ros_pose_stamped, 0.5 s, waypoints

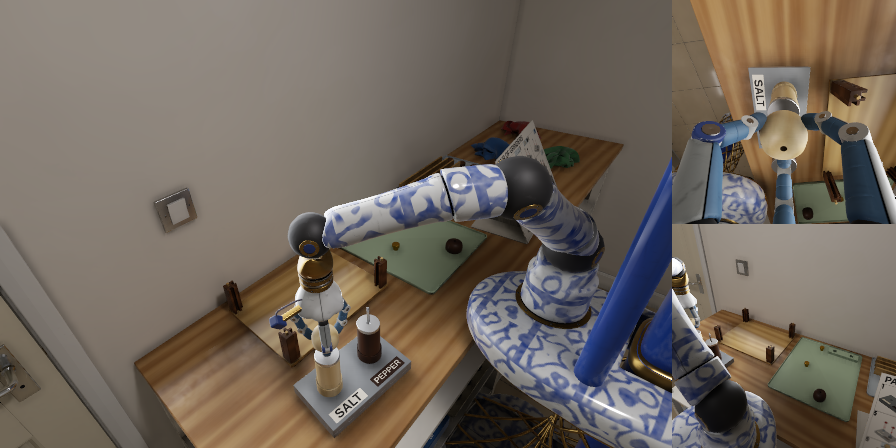R 346 470 198, 0 -1 -100, 81 -59 0, 45, tips 0 -30 146, 25 16 146, -28 16 146. Base. Camera -47 794 812, 59 -58 -56, -72 -69 -6
pose: {position: {x: 0.3455, y: 0.4700, z: 0.1985}, orientation: {x: 0.892, y: 0.453, z: -0.002, w: 0.003}}
gripper: {position: 0.0455}
thumb: {thumb_x: 0.0000, thumb_y: -0.0304, thumb_z: 0.1458}
index: {index_x: 0.0250, index_y: 0.0155, index_z: 0.1458}
middle: {middle_x: -0.0279, middle_y: 0.0163, middle_z: 0.1461}
base: {forward: 0.0000, left: 0.0000, turn_left: 0.000}

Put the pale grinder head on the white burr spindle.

pose: {position: {x: 0.3455, y: 0.4694, z: 0.1951}, orientation: {x: 0.892, y: 0.453, z: -0.002, w: 0.003}}
gripper: {position: 0.0305}
thumb: {thumb_x: -0.0010, thumb_y: -0.0195, thumb_z: 0.1419}
index: {index_x: 0.0106, index_y: 0.0099, index_z: 0.1408}
middle: {middle_x: -0.0110, middle_y: 0.0056, middle_z: 0.1397}
base: {forward: 0.0001, left: 0.0000, turn_left: 0.000}
